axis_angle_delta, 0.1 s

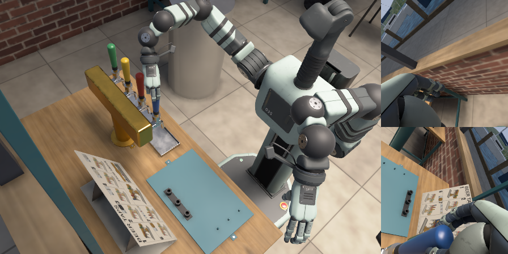R 466 -311 376, 0 0 -100, 49 87 0, 24, tips 12 22 104, 20 58 105, 5 58 105, -8 33 51. L 497 300 543, 1 0 -100, -66 -75 -1, 81, tips 13 10 103, 18 -89 104, 3 -89 105, -11 -90 102. Base. Camera 862 337 1237, -39 -43 -81, -80 60 7

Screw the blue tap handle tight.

right position: 0.1 0.0 0.1; rotation: 0.00 0.00 -1.00 29.3; gripper: 0.9; thumb: 0.3 2.3 -0.9; index: -0.2 -1.4 -0.4; middle: 0.0 -1.2 -0.5; ring: 0.0 0.0 -0.1
left position: 0.1 0.1 -0.1; rotation: -0.59 0.80 0.05 0.1
